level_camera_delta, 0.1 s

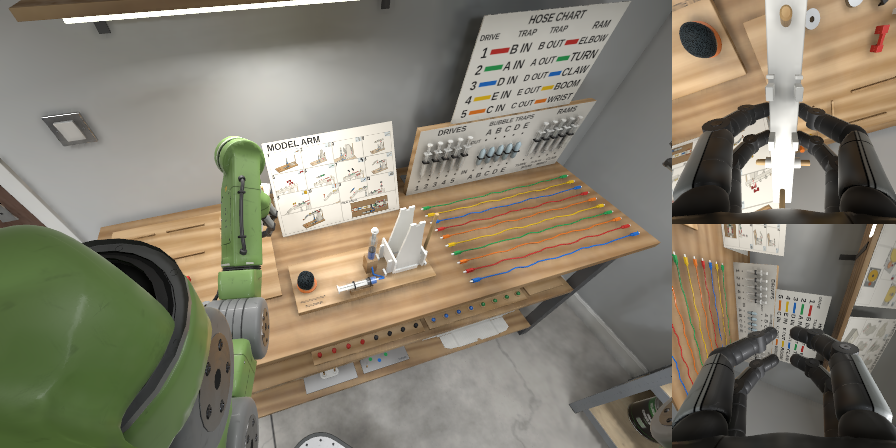R 539 272 387, -26 34 90, -22 -93 29, 13, tips 19 -15 147, 18 15 146, -18 15 146, -18 -15 147. L -210 595 513, -10 98 17, -99 -11 3, 23, tips 19 19 145, 18 -20 145, -18 -20 146, -18 19 145. Base. Head 29 49. Camera 774, 0 75 66, 100 0 0

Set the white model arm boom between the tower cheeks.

R500501502500500500501t500500500i500500500m500500500r500500500 L548458501501516505485t500469483i500545472m500544471r500455470 B500500500 E501500
